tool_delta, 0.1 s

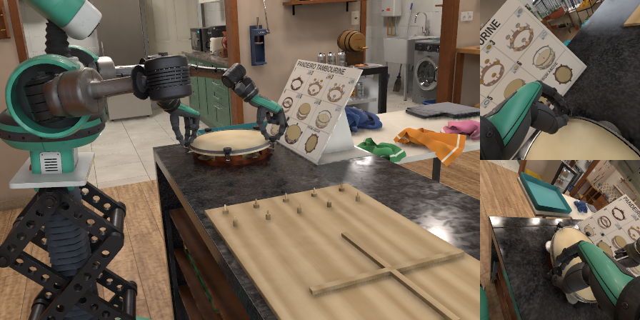R -196 377 1438, 3 100 3, 57 -4 82, 16, tips 15 31 124, 24 61 125, 6 63 125, -10 43 56, -22 42 51. L 80 377 1428, 3 100 0, -100 3 2, 17, tips 16 -31 124, 23 -64 126, 6 -63 125, -10 -40 61, -21 -40 55. Base. Camera 444, -2 30 95, 100 6 0

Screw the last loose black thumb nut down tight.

R500500499500500500485t500515495i499493498m500493497r500499500l500500500 L500499500501502545485t500489497i499506499m500505498r500500498l500500499 B500500500
